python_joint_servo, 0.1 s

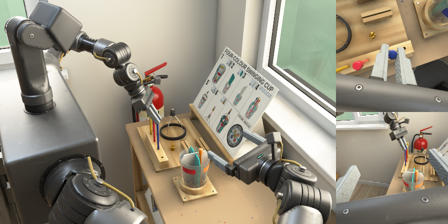R joints 56 51 -43 110 -43 42 -119, 474 -137 367, -14 99 -7, 98 15 14, 110. L joints 106 71 -115 128 -49 -11 -75, 477 338 177, 41 -31 -86, -60 -80 0, 12. Torso joints 825. Base. Camera 0 -780 947, 36 77 -52, 90 -43 -2
right.servo_j([0.982, 0.890, -0.748, 1.913, -0.752, 0.741, -2.084])
right.gripper.move(0.110)
left.servo_j([1.856, 1.233, -2.013, 2.236, -0.856, -0.198, -1.303])
left.gripper.move(0.012)
torso.move(0.825)
base.move(0.000, 0.000, 0.000)

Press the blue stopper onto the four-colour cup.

left.servo_j([2.014, 1.229, -1.981, 2.276, -0.985, -0.097, -1.176])
left.gripper.move(0.000)
